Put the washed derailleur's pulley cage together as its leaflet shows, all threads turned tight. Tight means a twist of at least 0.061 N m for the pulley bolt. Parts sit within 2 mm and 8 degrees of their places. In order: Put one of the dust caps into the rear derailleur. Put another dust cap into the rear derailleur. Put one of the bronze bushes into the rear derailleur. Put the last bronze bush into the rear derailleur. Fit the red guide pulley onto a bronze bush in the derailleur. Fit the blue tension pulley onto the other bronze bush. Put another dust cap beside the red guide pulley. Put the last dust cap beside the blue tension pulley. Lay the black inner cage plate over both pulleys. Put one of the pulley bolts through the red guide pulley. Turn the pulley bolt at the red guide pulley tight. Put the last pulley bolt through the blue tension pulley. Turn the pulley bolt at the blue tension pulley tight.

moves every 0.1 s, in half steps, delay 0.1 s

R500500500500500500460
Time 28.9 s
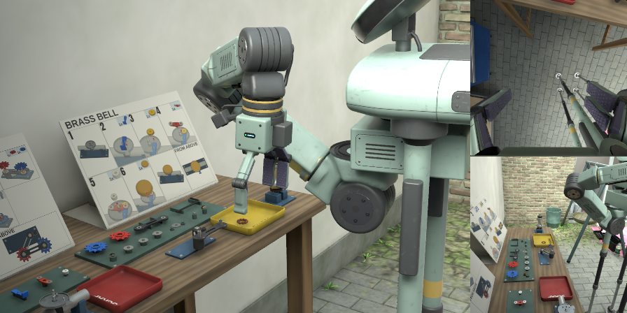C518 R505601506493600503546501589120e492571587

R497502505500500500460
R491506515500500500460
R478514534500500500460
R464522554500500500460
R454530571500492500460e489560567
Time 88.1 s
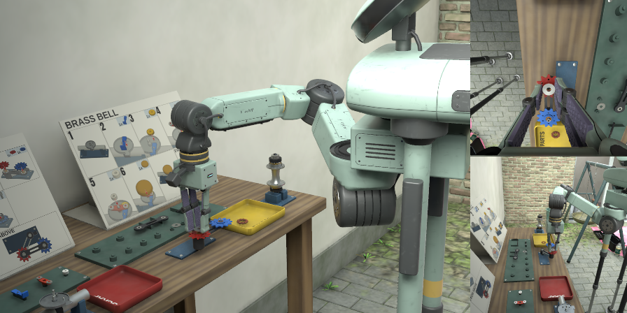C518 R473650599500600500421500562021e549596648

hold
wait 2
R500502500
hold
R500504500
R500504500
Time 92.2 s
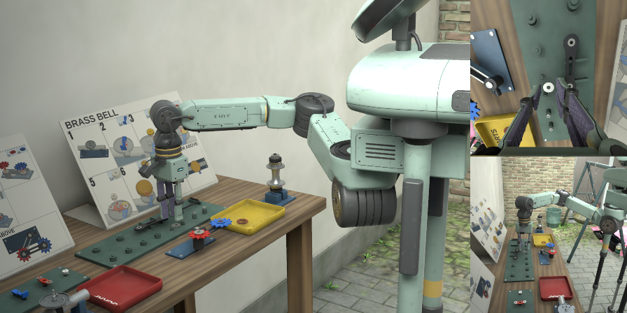C518 R456660636500600500430500572027e545605650

R500520500
R500514500
R500508500
R500504500
R500502500500500500490
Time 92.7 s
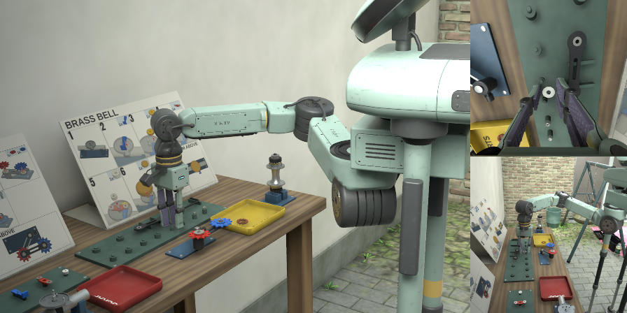C518 R456663636500600500430500571027e545607650

R500502500500500500492
hold
hold
hold
hold
R500498500500496500500
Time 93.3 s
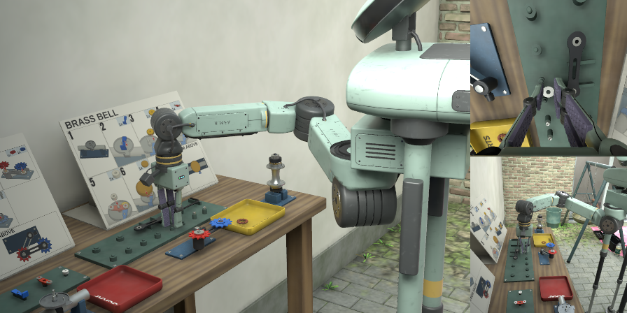C518 R456663636500600500430500571019e545606650

R500492500500492500509
R500492500500480500500
R503498499500470500500
R503506499500476500500
R502510501
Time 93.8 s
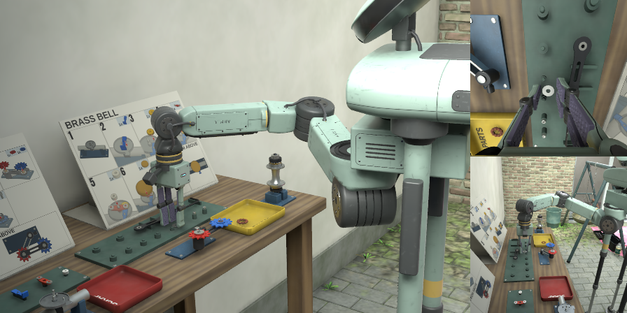C518 R456662636500600500419500559028e545607650

R500508500
hold
R500502500
R500502500500500500492
hold
hold
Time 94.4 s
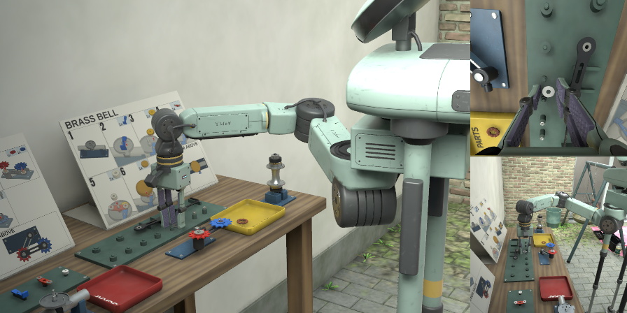C518 R456663636500600500419500558025e545607650

hold
hold
hold
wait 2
R500498500500496500500
R500492500500492500508
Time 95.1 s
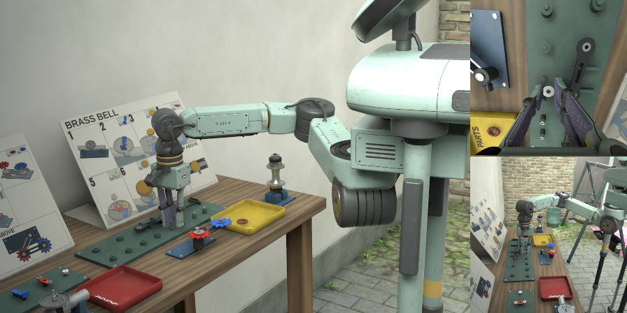C518 R456663636500600500418500557020e545607650

R501492498500480500500
R501498498500470500500
R501506498500476500500
R501510498
R500508500
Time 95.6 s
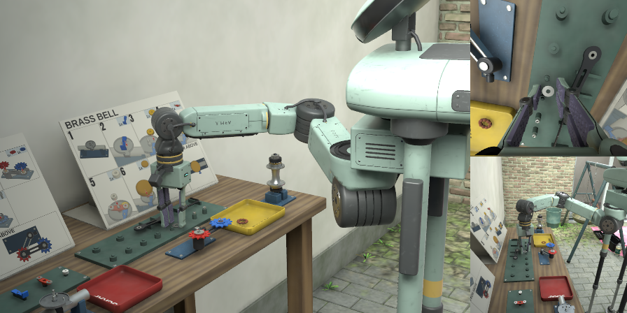C518 R456663635500600500410500543028e545608650

R500506500
hold
R500502500500500500492
hold
hold
hold
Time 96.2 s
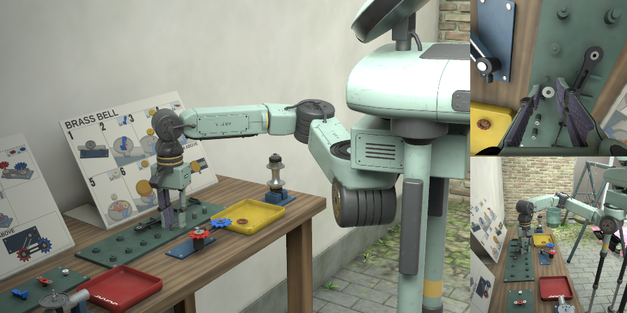C518 R456663635500600500410500543021e545608650

R500504500500500500497
R500504500500500500490
R500506500500500500505
R500504500500500500507
R500504500
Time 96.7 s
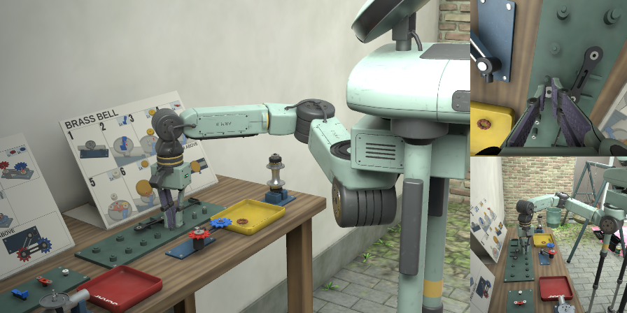C518 R456663635500600500410500543011e545608650

hold
hold
hold
R500496500
R500486500
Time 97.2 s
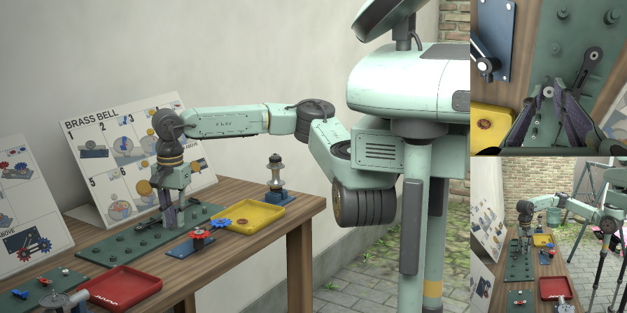C518 R456663635500600500410500543020e545608650

R500474500
R500468500500502500507
R500476500500514500500
R500490500498528499500
R500500500498534499500
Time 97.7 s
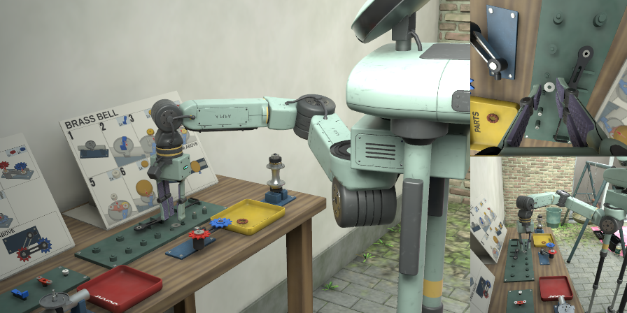C518 R457657635500600500414500551027e545605650

R497502501500536500500
R497502503500536500500
R494504504500536500500
R497514503500522500500
R498524499
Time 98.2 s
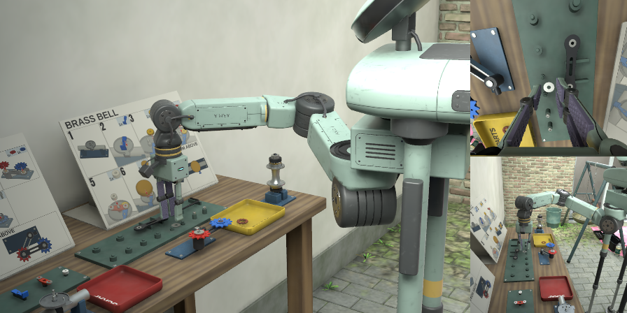C518 R456659636500600500433500574027e545604649

R500526500500502500500
R500522500
R500514500
R500508500
hold
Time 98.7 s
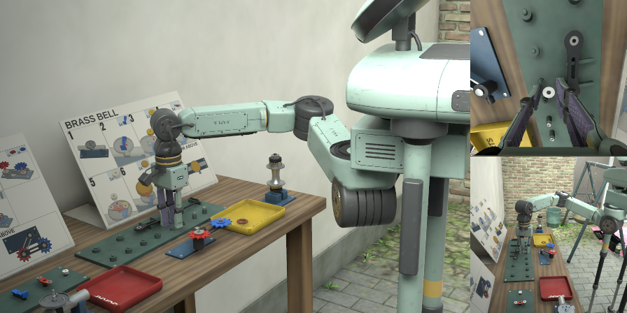C518 R455663636500600500433500574027e545606650

R500502500500500500493
hold
hold
hold
hold
hold
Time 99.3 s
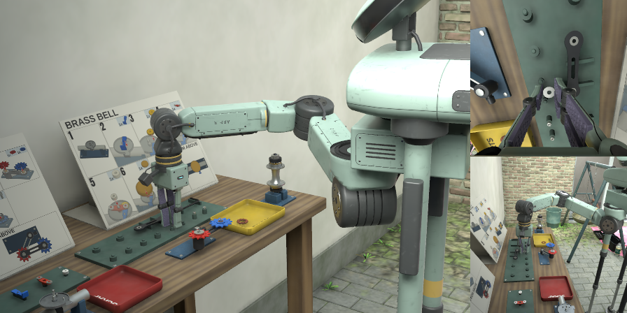C518 R456663636500600500433500574020e545606650

R500496500
R500486500
R499474502
R499468502500496500507
R500478500500480500500
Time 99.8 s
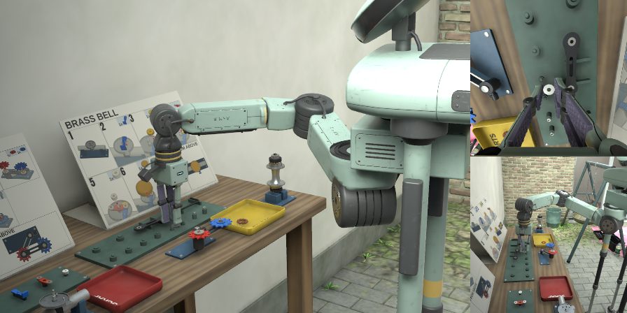C518 R455658636500600500433500574020e545604649

R501492498500464500500
R500500500500454500500
R500500500500452500500
R503500499500454500500
R506504496500460500500
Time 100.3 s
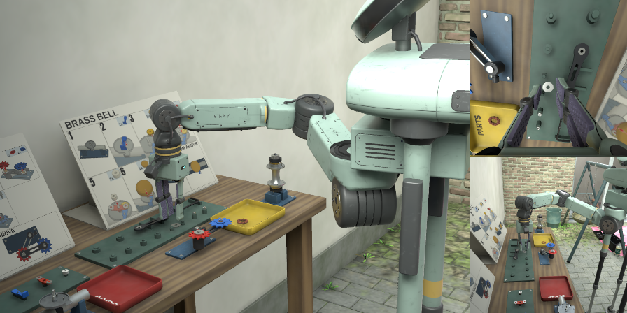C518 R456657636500600500411500545027e545605650

R505516498500476500500
R503526499
R500528500
R500522500
R500514500
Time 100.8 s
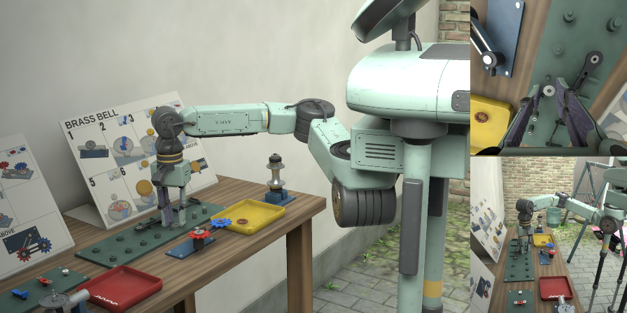C518 R456663635500600500406500535027e545608650

hold
R500502500
R500502500500500500490
R500502500500500500490
hold
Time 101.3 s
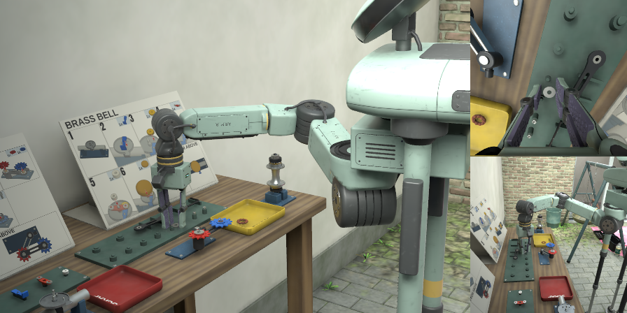C518 R456663635500600500406500535022e545609650

R500502500500500500497
hold
hold
R500496500
R500486500
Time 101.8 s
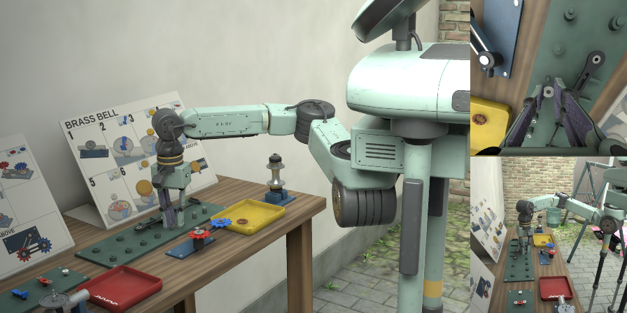C518 R456662635500600500406500535019e545608650

R500474500
R500468500500504500508
R498478499500524500500
R498492499500550500500
R500500500500576500500
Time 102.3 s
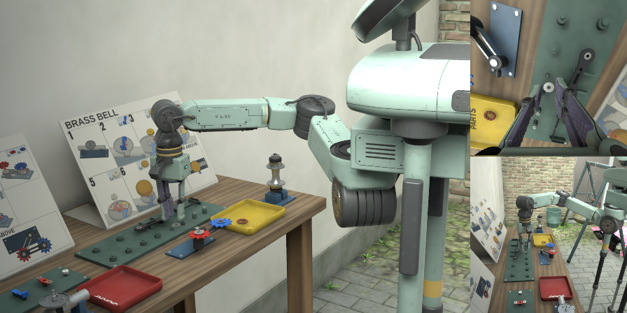C518 R456657635500600500413500550027e545605649

R502500501500592500500
R500498500500588500500
R501500503500572500500e499492497
R507502508500556500500
R516504514500542500500
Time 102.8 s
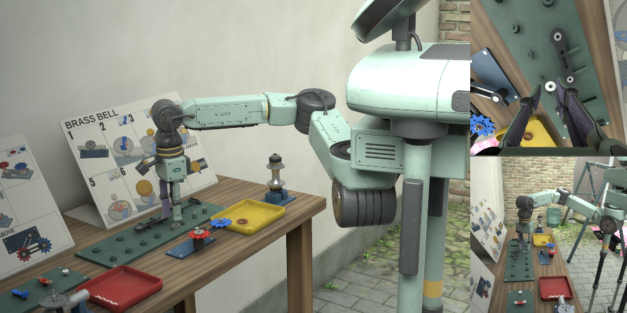C518 R457657636500600500464500593027e546602649

R513514510500526500500
R506524505
R500528500
R500522500
R500514500
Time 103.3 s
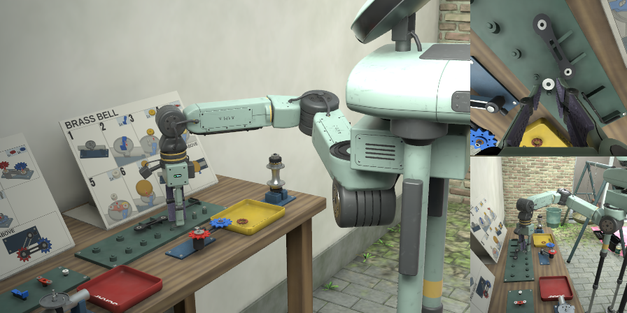C518 R459662637500600500475500597027e548603649

R500508500
hold
R500502500500500500490
R500502500500500500490
R500502500500500500490
R500502500500500500496
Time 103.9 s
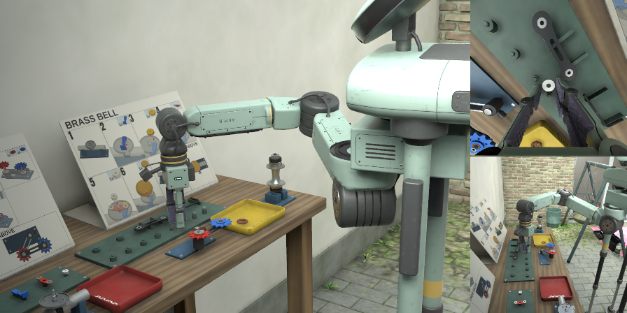C518 R459663637500600500475500597021e548603650

hold
hold
hold
hold
R500496500
R500486500
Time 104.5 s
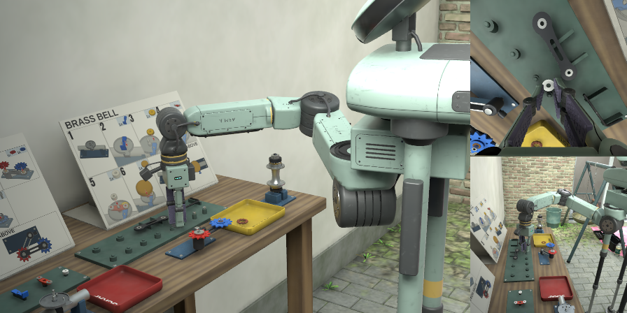C518 R459663637500600500475500597020e548603650

R500474500
R500468500500496500508
R500478500500484500500
R500490500500468500500
R500500500500452500500
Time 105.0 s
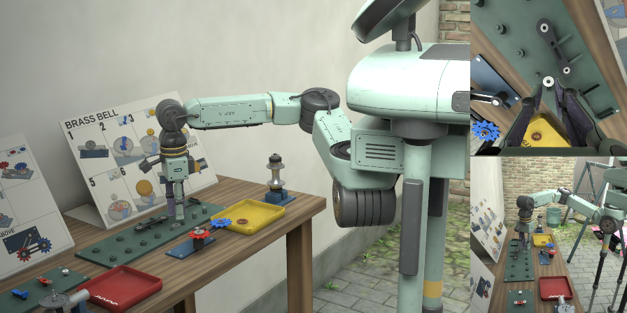C518 R459657637500600500468500595028e548601649

R500500500500442500500
R500500500500446500500
R496500498500454500500
R488502492501460498500
R482504487501464498500
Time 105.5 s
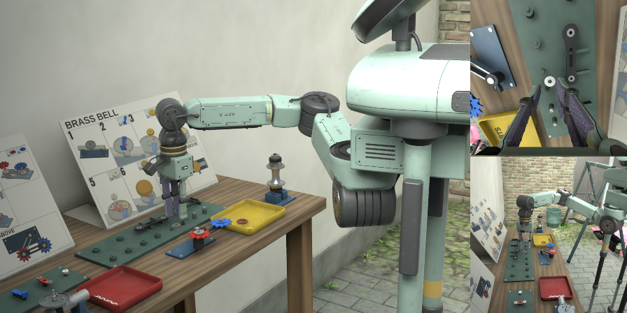C518 R458657637500600500430500572028e547604650

R485514489500476500500
R495524497
R500528500
R500524500
R500516500
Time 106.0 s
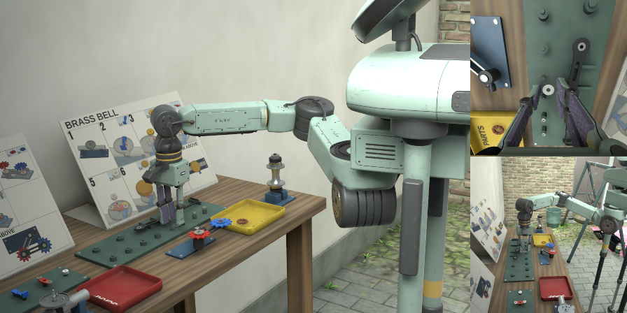C518 R456662635500600500421500561028e545607650

hold
hold
R500502500500500500492
hold
hold
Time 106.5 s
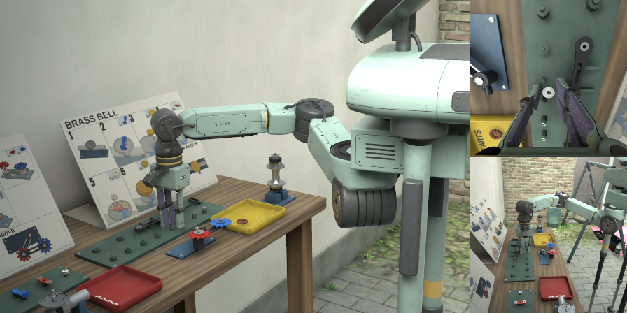C518 R456663635500600500421500561022e545607650

hold
hold
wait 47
R500498500500508500500
R500492500500518500507
R499492502500530500500
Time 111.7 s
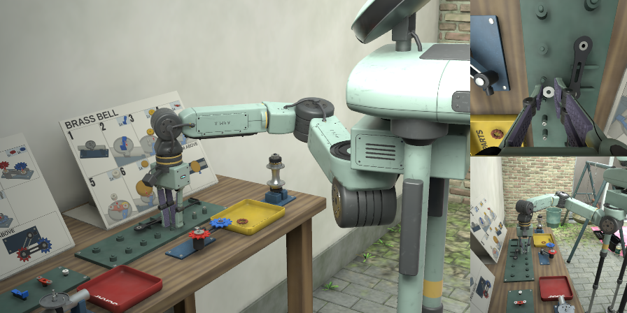C518 R456662635500600500425500566021e545607650

R499498502500534500500
R499506502500524500500
R500510500
R500508500
hold
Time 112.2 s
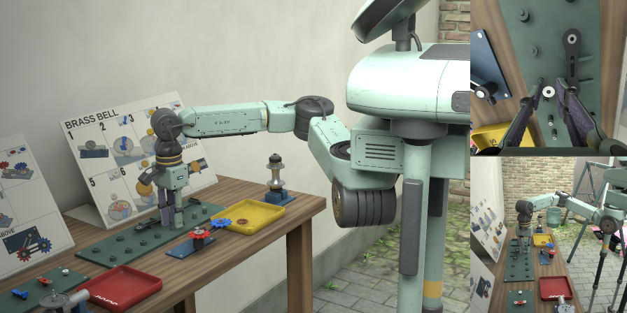C518 R456663636500600500436500577027e545606650

R500502500
R500502500500500500493
hold
hold
hold
hold
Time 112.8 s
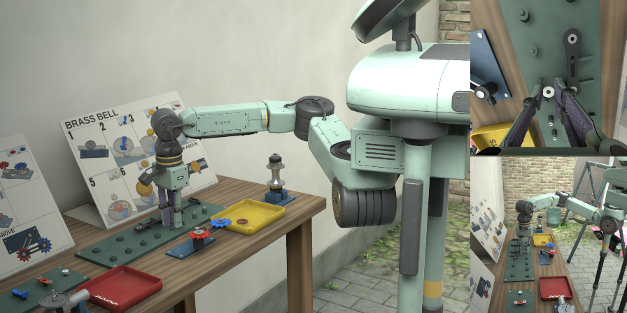C518 R456663636500600500436500577020e545606650

hold
R500498500500492500500
R500494500500482500493
R505494504500472500495
R509498509500468500500
R507504508500476500500
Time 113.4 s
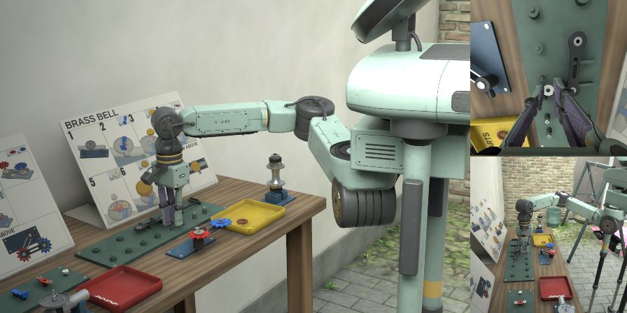C518 R457662636500600500424500565015e546607650

R503506503
R500506500
R500504500
R497504497
R496504494
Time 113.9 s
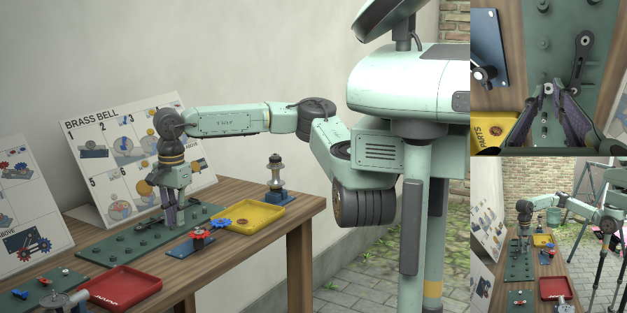C518 R457663637500600500421500562015e546607650

R494504493
R493504492
R493504492
R493504490
R497504497
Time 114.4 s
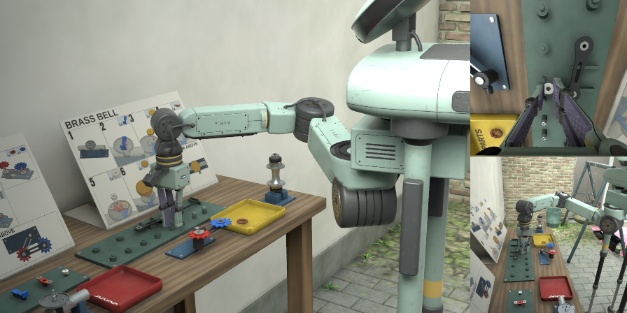C518 R456663635500600500421500562015e545607650

hold
hold
R500496500
R500486500
R500474500
R500468500500502500511
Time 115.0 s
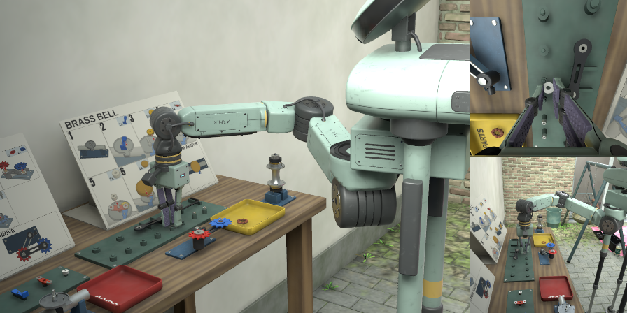C518 R456660635500600500421500562015e545606650

R499478502500514500500
R499492502500526500500
R500500500500534500500
R503500499500536500500
R506500501500538500500
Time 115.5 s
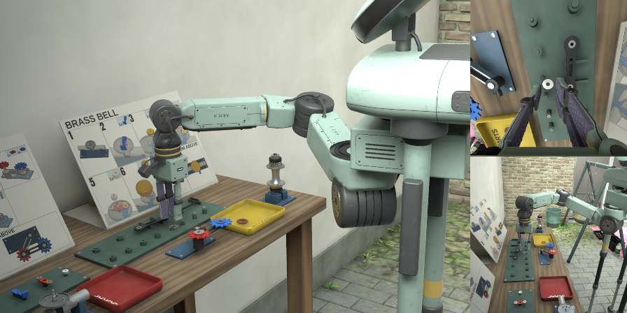C518 R456657635500600500437500577026e545603649

R509504504500536500500
R507514503500524500500
R504524502
R500528500
R500524500
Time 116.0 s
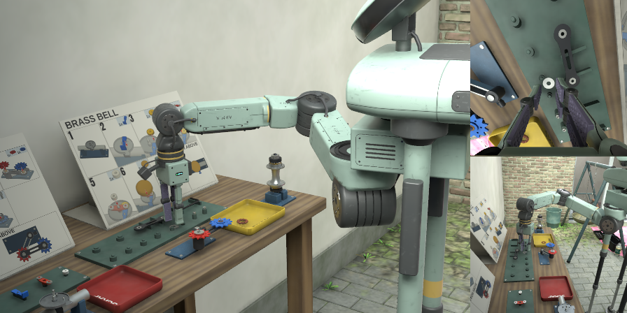C518 R457662636500600500451500587026e546604649

R501514498
R500508500
hold
R500502500500500500492
hold
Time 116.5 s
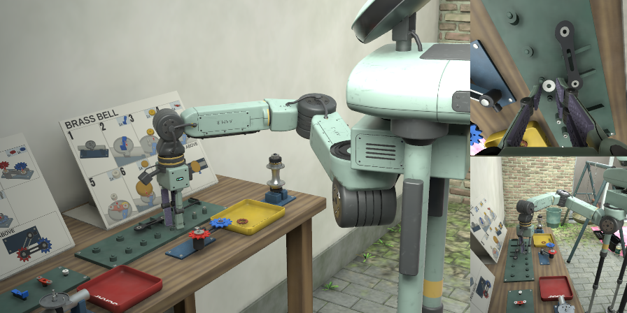C518 R457663635500600500451500587026e546605650

hold
hold
hold
hold
R500496500
R500486500
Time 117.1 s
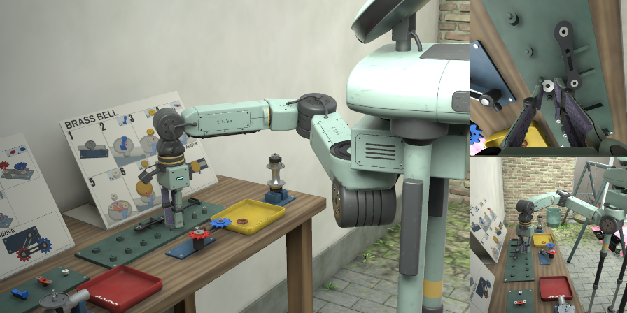C518 R457662636500600500451500587018e546604650

R498474499
R501468498500496500510
R501478498500478500500
R500492500500458500500
R499500502500436500500
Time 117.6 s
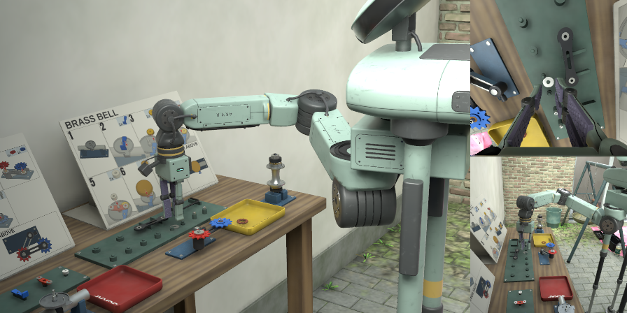C518 R457657635500600500439500579028e546603649

R499500502500422500500
R500500500500426500500
R499500497500440500500
R493502490500452500500
R490504484501460498500
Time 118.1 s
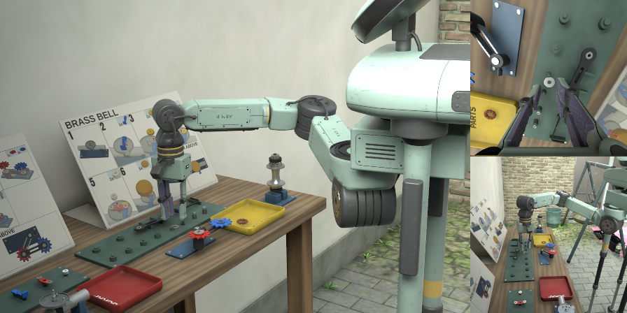C518 R457657635499600500406500533028e546606650

R491514487501476498500
R496524494500492500500
R500528500
R502524501
R500514500
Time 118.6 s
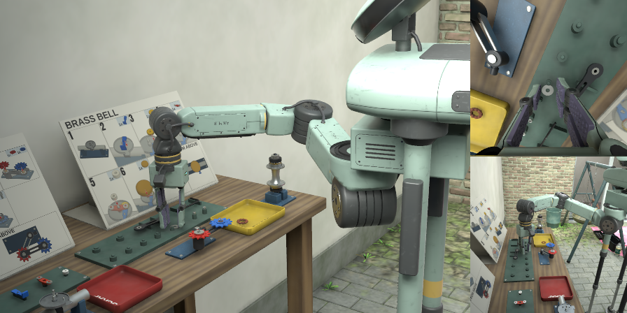C518 R456662633500600500403500523028e544609650

R500506500
R500502500
R500502500500500500490
R500502500500500500490
R500502500500500500490
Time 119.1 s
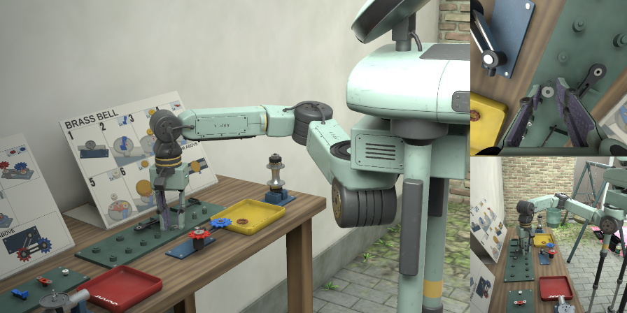C518 R456663633500600500403500522023e544609650

R500502500500500500497
hold
hold
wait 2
R500490500500500500493
R500476500
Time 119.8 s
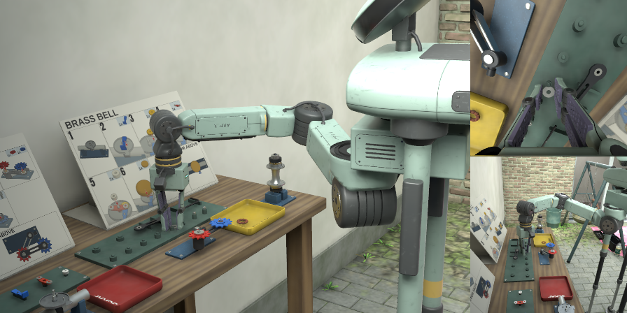C518 R456663633500600500403500522022e544609650

R504458495500500500493
R514446489500502500500
R539446474500504500500
R562452461500506500500
R577468448498506499500
